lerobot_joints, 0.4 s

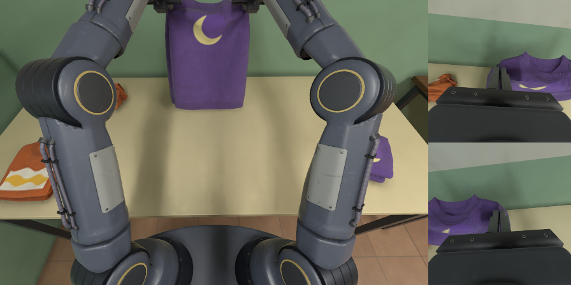R joints -19 43 10 38 -46 56 25, 742 -104 448, 82 1 -58, 0 -100 -1, 3. L joints -24 41 -12 40 -24 52 15, 742 143 448, 81 0 -58, 0 -100 1, 4. Torso joints 476. Base. Head 0 54. Camera 47 0 680, 58 0 -81, 0 -100 0
{"right_j1.pos": -19.5, "right_j2.pos": 43.2, "right_j3.pos": 9.9, "right_j4.pos": 37.8, "right_j5.pos": -46.2, "right_j6.pos": 55.9, "right_j7.pos": 24.5, "right_grip.pos": 3, "left_j1.pos": -23.9, "left_j2.pos": 40.8, "left_j3.pos": -11.9, "left_j4.pos": 39.6, "left_j5.pos": -24.0, "left_j6.pos": 51.6, "left_j7.pos": 14.6, "left_grip.pos": 3, "t1.pos": 476.3, "forward.pos": 0.0, "left.pos": 0.0, "turn_left.pos": 0.0, "pan.pos": -0.1, "tilt.pos": 54.3}

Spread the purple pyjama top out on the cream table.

{"right_j1.pos": -19.4, "right_j2.pos": 44.6, "right_j3.pos": 10.1, "right_j4.pos": 35.6, "right_j5.pos": -46.0, "right_j6.pos": 56.4, "right_j7.pos": 23.6, "right_grip.pos": 1, "left_j1.pos": -23.5, "left_j2.pos": 41.8, "left_j3.pos": -11.9, "left_j4.pos": 38.3, "left_j5.pos": -23.9, "left_j6.pos": 51.6, "left_j7.pos": 14.2, "left_grip.pos": 1, "t1.pos": 476.2, "forward.pos": 0.0, "left.pos": -0.1, "turn_left.pos": 0.0, "pan.pos": -0.1, "tilt.pos": 54.3}
